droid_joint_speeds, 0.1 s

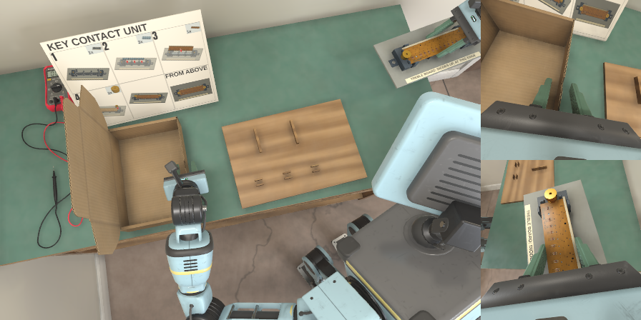R joints 111 74 -50 81 -59 99 -63, 509 -446 159, 14 64 -76, 98 -20 1, 53. L joints 80 58 -26 106 -114 76 9, 622 358 71, 64 -24 -73, -36 -93 -1, 36. Torso joints 282. Base. Camera 353 355 1049, 20 -14 -97, -55 -83 1

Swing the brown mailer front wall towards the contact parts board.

[0.00, 0.00, 0.00, 0.01, 0.00, 0.00, 0.01, 0.61, -0.01, 0.01, 0.00, 0.00, 0.01, -0.01, 0.00, 0.67, 0.000, 0.000, 0.000, 0.00]
